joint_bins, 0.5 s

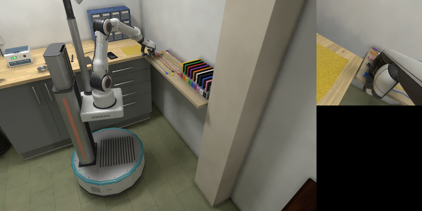R joints -55 13 106 -46 35 61, 462 508 907, -1 16 -99, 96 28 4, 6, tips 25 47 153, 25 87 156, 9 61 103, -14 57 92, -30 56 83. Torso joints 394. Base. Camera 232 -1282 1728, 14 78 -61, 98 -18 -1

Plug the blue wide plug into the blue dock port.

128 129 129 127 127 130 9 128 132 128 128 124 128 128 128 128 128 128 128 128 128 128 128 128 128 128
